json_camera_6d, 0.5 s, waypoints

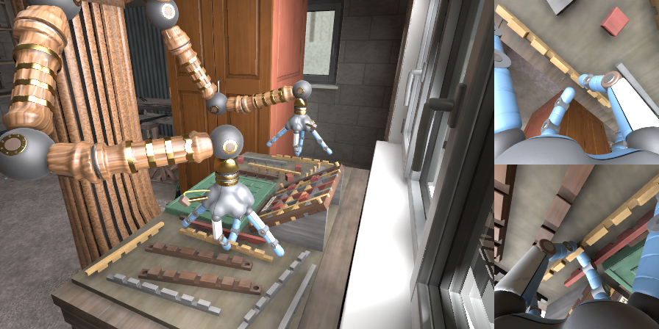R -49 208 795, 0 93 38, 45 -34 83, 6, tips 0 -12 179, 145 0 159, 0 14 179, -144 0 159. L 241 -63 1380, 1 93 38, -39 35 -85, 16, tips 0 18 179, 144 0 160, 0 -18 178, -146 0 157. Base. Camera 531, -1 -93 -38
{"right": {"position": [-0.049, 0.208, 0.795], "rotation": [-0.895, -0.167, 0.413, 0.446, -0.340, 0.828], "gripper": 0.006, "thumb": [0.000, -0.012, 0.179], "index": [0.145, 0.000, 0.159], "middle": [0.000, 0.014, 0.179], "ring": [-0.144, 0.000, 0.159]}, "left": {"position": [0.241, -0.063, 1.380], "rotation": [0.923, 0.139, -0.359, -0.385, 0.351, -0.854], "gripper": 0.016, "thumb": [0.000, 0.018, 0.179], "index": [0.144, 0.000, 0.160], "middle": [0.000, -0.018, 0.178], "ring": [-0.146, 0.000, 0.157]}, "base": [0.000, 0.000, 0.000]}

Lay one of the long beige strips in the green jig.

{"right": {"position": [-0.049, 0.193, 0.790], "rotation": [-0.889, -0.168, 0.425, 0.457, -0.335, 0.824], "gripper": 0.000, "thumb": [0.000, 0.012, 0.161], "index": [0.129, 0.000, 0.170], "middle": [0.000, -0.022, 0.151], "ring": [-0.128, 0.000, 0.170]}, "left": {"position": [0.241, -0.063, 1.380], "rotation": [0.922, 0.140, -0.360, -0.386, 0.352, -0.852], "gripper": 0.016, "thumb": [0.000, 0.018, 0.179], "index": [0.147, 0.000, 0.157], "middle": [0.000, -0.018, 0.179], "ring": [-0.147, 0.000, 0.157]}, "base": [0.000, 0.000, 0.000]}
